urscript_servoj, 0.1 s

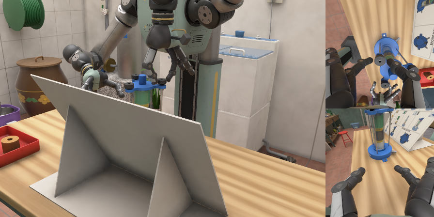R joints 24 28 -36 115 -58 -5 134, 432 93 93, 6 94 -34, 100 -6 0, 70, tips 0 -44 145, 23 103 129, 0 43 146, -23 102 129. L joints -18 130 25 127 -67 30 -33, 408 340 211, -1 0 -100, 100 -3 -1, 32, tips 0 26 145, 23 -97 134, 0 -24 146, -23 -102 130. Torso joints 647. Camera 969 977 438, -62 -70 -35, -75 66 2
servoj([0.4149, 0.4930, -0.6322, 2.0071, -1.0104, -0.0847, 2.3329]) # right
rq_move(114) # right
set_thumb([0.000, -0.044, 0.145]) # right
set_index([0.023, 0.103, 0.129]) # right
set_middle([0.000, 0.043, 0.146]) # right
set_ring([-0.023, 0.102, 0.129]) # right
servoj([-0.3159, 2.2616, 0.4405, 2.2232, -1.1692, 0.5253, -0.5760]) # left
rq_move(190) # left
set_thumb([0.000, 0.026, 0.145]) # left
set_index([0.023, -0.097, 0.134]) # left
set_middle([0.000, -0.024, 0.146]) # left
set_ring([-0.023, -0.102, 0.130]) # left
set_torso([0.647])

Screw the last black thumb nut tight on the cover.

rq_move(113) # right
set_thumb([0.000, -0.046, 0.145]) # right
servoj([-0.3251, 2.2445, 0.4617, 2.2255, -1.1893, 0.5146, -0.1232]) # left
rq_move(193) # left
set_thumb([0.000, 0.024, 0.145]) # left
set_index([0.023, -0.103, 0.129]) # left
set_middle([0.000, -0.023, 0.146]) # left
set_ring([-0.023, -0.102, 0.129]) # left
